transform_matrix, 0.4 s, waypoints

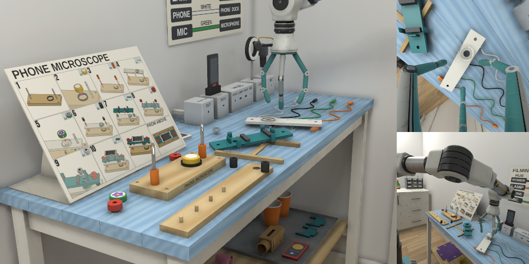R 508 -528 77, 0 1 -100, 29 -96 -1, 92, tips 0 -52 200, 45 26 200, -45 26 199. Base. Camera -41 847 412, 50 -82 -28, -85 -52 -3
matrix: 0.958 0.287 -0.003 0.508 0.287 -0.958 0.009 -0.528 0.000 -0.010 -1.000 0.077; gripper: 0.092; thumb: 0.000 -0.052 0.200; index: 0.045 0.026 0.200; middle: -0.045 0.026 0.199
base: 0.000 0.000 0.000

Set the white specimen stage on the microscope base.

matrix: 0.958 0.287 -0.001 0.506 0.287 -0.958 0.002 -0.528 0.000 -0.002 -1.000 0.021; thumb: 0.000 -0.053 0.200; index: 0.045 0.027 0.200; middle: -0.045 0.027 0.199
